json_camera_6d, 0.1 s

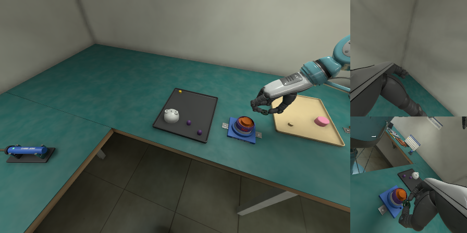R 281 -13 449, -4 66 75, -99 -11 5, 10, tips 18 28 107, 18 63 108, 6 44 67. L -112 -262 200, 52 -11 85, 76 51 -40, 96, tips 15 12 123, 21 -106 124, 4 -106 125. Base. Camera 408, 0 -66 -75
{"right": {"position": [0.281, -0.013, 0.449], "rotation": [-0.113, 0.745, -0.657, -0.993, -0.110, 0.046], "gripper": 0.010, "thumb": [0.018, 0.028, 0.107], "index": [0.018, 0.063, 0.108], "middle": [0.006, 0.044, 0.067]}, "left": {"position": [-0.112, -0.262, 0.200], "rotation": [0.389, -0.854, -0.345, 0.760, 0.509, -0.404], "gripper": 0.096, "thumb": [0.015, 0.012, 0.123], "index": [0.021, -0.106, 0.124], "middle": [0.004, -0.106, 0.125]}, "base": [0.000, 0.000, 0.000]}

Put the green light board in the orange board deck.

{"right": {"position": [0.267, -0.012, 0.445], "rotation": [0.052, 0.749, -0.660, -0.998, 0.013, -0.064], "gripper": 0.007, "thumb": [0.018, 0.030, 0.106], "index": [0.019, 0.059, 0.106], "middle": [0.006, 0.044, 0.067]}, "left": {"position": [-0.112, -0.262, 0.200], "rotation": [0.389, -0.854, -0.345, 0.760, 0.509, -0.404], "gripper": 0.096, "thumb": [0.015, 0.012, 0.123], "index": [0.021, -0.106, 0.124], "middle": [0.004, -0.106, 0.125]}, "base": [0.000, 0.000, 0.000]}
